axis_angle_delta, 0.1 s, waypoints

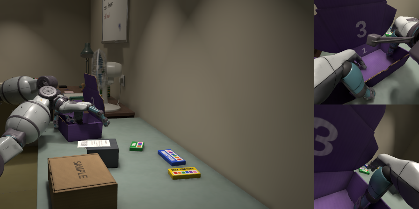R 676 -236 65, 37 -38 -85, 37 -78 51, 119, tips 26 -16 151, 30 128 154, 6 130 155. L 650 -16 26, -26 -32 -91, -89 44 9, 52, tips 22 -8 153, 23 -106 154, 8 -54 91. Base. Camera 10 -1364 416, 67 72 -18, 74 -67 4

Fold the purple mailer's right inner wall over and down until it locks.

right position: 0.0 -0.6 -0.1; rotation: -0.25 0.45 0.86 1.2; gripper: 10.9; thumb: -1.0 0.9 0.1; index: 0.0 0.1 0.0; middle: 0.0 0.0 -0.1
left position: -0.3 0.0 -1.4; rotation: 0.38 0.92 -0.10 3.1; gripper: 5.0; thumb: -0.1 -0.2 0.0; index: -0.2 0.1 0.0; middle: 0.0 0.0 0.0
base: 0.0 0.0 0.0
